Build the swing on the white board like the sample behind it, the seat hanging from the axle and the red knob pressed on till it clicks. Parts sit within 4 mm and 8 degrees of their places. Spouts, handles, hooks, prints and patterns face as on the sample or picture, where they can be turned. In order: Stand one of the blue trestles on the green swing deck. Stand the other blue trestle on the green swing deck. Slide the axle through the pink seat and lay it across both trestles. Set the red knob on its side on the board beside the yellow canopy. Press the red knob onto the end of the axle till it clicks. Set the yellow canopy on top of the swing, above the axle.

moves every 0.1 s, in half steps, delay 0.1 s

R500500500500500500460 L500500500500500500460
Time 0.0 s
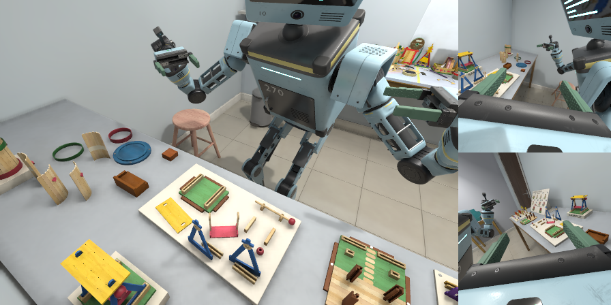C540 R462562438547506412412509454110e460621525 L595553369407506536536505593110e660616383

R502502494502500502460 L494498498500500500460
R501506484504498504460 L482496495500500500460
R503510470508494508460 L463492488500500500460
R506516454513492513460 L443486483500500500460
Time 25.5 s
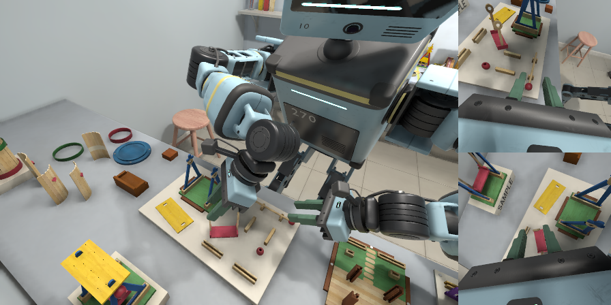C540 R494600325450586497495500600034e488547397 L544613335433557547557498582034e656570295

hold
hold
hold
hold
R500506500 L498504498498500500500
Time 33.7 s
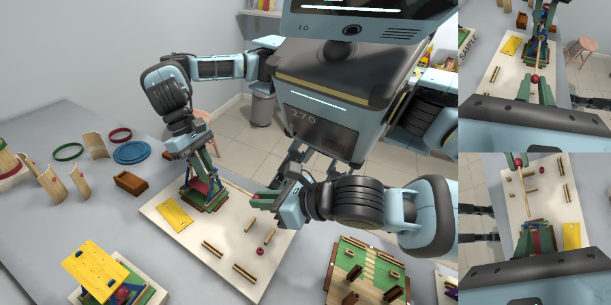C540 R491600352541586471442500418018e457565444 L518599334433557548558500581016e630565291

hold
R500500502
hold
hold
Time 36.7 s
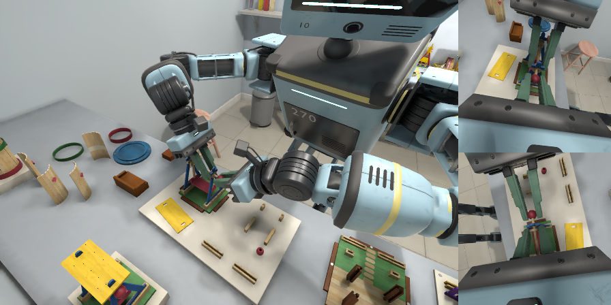C540 R492600352542586471442501418018e457564444 L496599350434557549559499581016e605562295

L492500504
hold
L498500500
hold
hold
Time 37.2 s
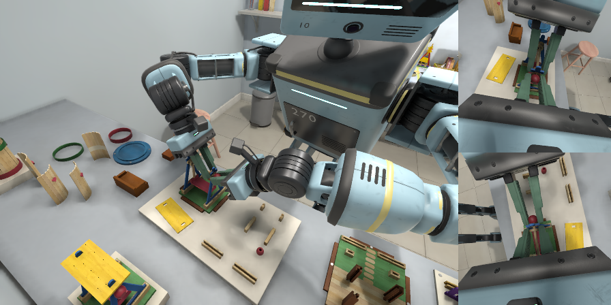C540 R492600352542586471442501419018e457564444 L495599351434557549559499581016e603561295

hold
R502500500500500500512 L498500500500500500514
hold
hold
hold
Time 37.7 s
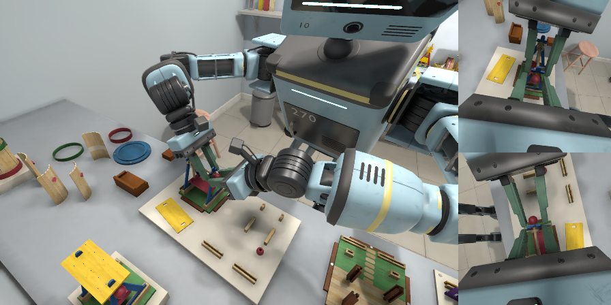C540 R492600352542586471442500419030e457564444 L494599351434557549559499581030e602562295

R498498500 L504498498
R496494502 L506496496
R494488504 L512492491500498498500
R490480506 L517488485500496494500
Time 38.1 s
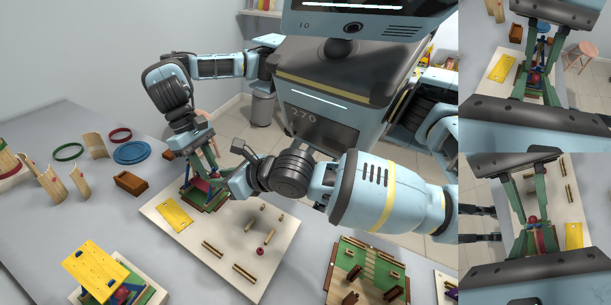C540 R491599353542586471442501419030e457564444 L495599350434557549559498581030e603561295

R486472509 L521488479497492488500e514468497
R484466511502500502500 L525488473495490482500e512456499
R481460513504500506500 L527494469493488476500
R479450513506500510500 L526500467493484470500
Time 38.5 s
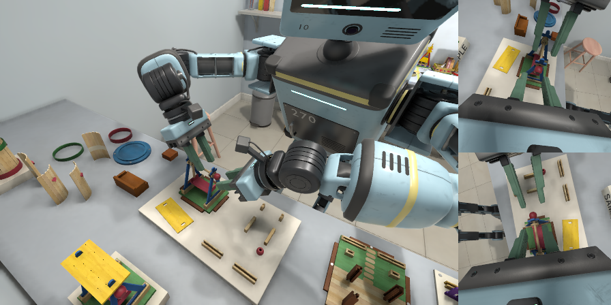C540 R488593355541587472442501419030e456562446 L500596345438565544553494584030e607555295

R477446515509502512500 L524506465492482468500
R479448515509502516500 L524510465492482468500
R482454511509502514500e508456492 L524512463492482468500
R488466507506500510500 L522514463490482468500
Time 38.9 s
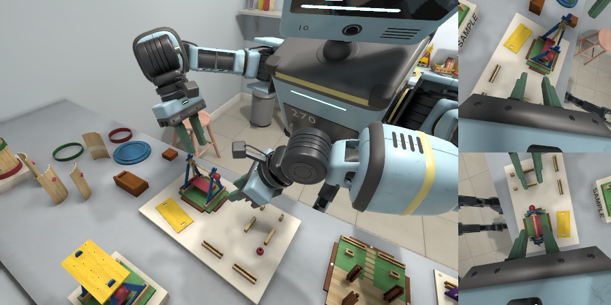C540 R483581358532592476441499419030e457554445 L506598338451581532540488591030e607547296

R492482504504500506500 L520516463490484468500
L520520465492484468500
L520516465492482468500
L522518465490482468500
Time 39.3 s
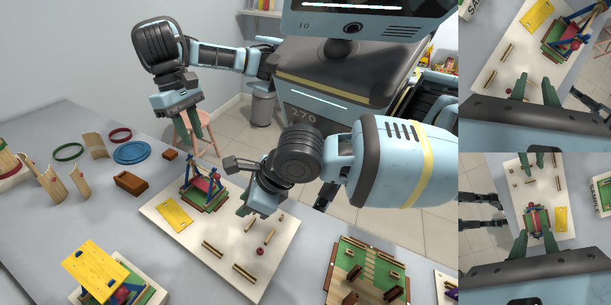C540 R482577359528593479441500419030e458549444 L511602330469592522524485596030e603541298

L520518465490482468500
L520522467490484468500
R500500500 L521522469493484470500
L521524469493482470500
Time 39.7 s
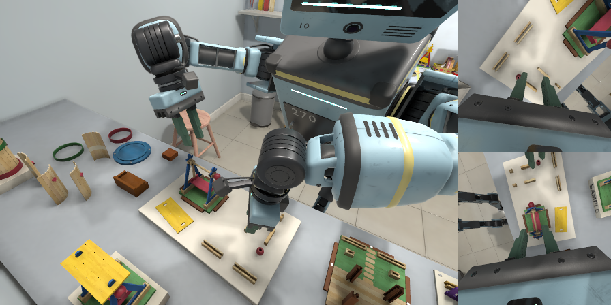C540 R482578359528593479441500419030e458549444 L516607322492599513506488599030e596539302

L519526471490482468500
L517526475490482468500
L515526479493484470500
L511524483493486474500
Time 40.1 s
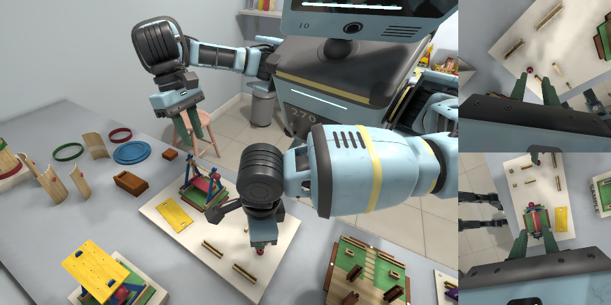C540 R482577359528593479441500419030e458549444 L520612317512599508492493599030e590540305

L509520488495490480500
L506514494495492486500
L502508496
hold
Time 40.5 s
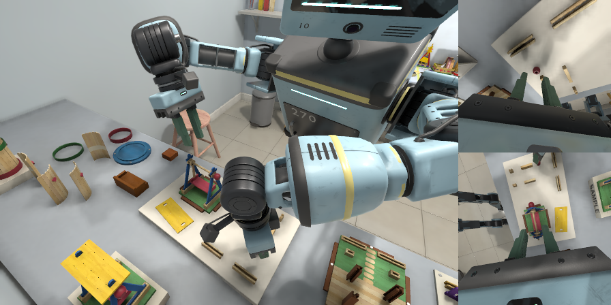C540 R482577359528593479441500419030e458549444 L521616315525597506484498599030e583543308

L500500500500500498500
hold
L500500500500500500500
hold
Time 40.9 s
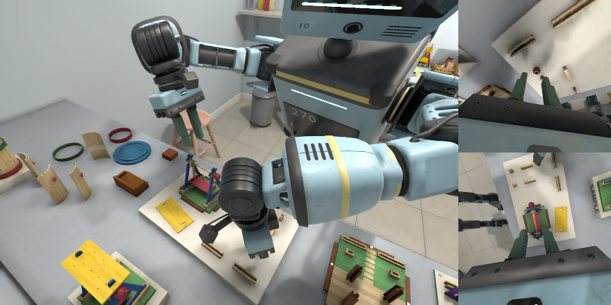C540 R482577359528593479441500419030e458549444 L521616315526596506484498599030e582543309

hold
hold
L498506502
L498514502500500502500
L498522502e498502502
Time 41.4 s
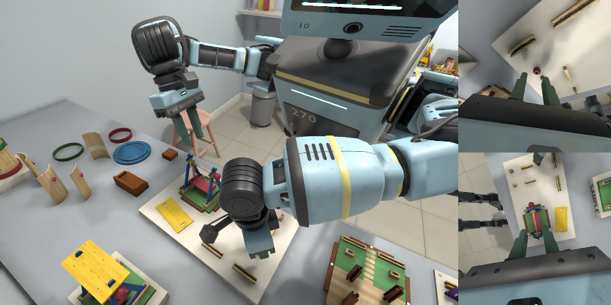C540 R482577359528593479441500419030e458549444 L521617315526596506484498599030e582544309

L498528502498500502500
L498526502
L500520502
L500514502
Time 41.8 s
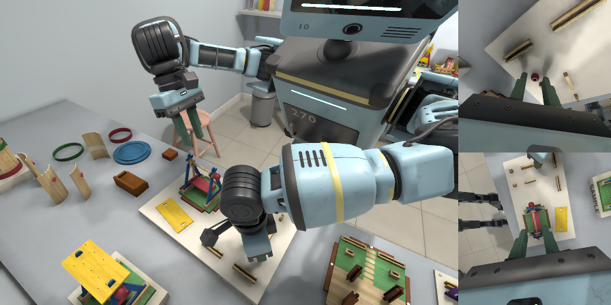C540 R482577359528593479441500419030e458550444 L521622315525597505484499599030e581545309

hold
L500502500
L500500500500500500483
hold
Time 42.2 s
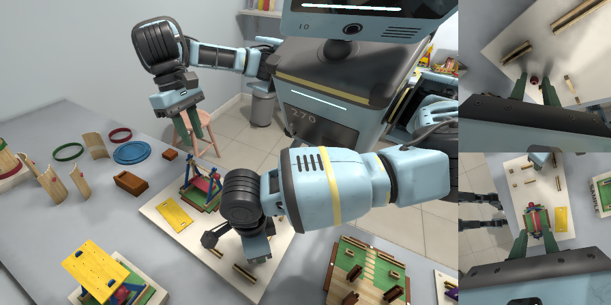C540 R482577359528593479441500419030e458550444 L521624315525597505484499599030e581546309

L500500500
hold
hold
L500500500500500500497
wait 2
L498496500500502502500
L496490500502502506500
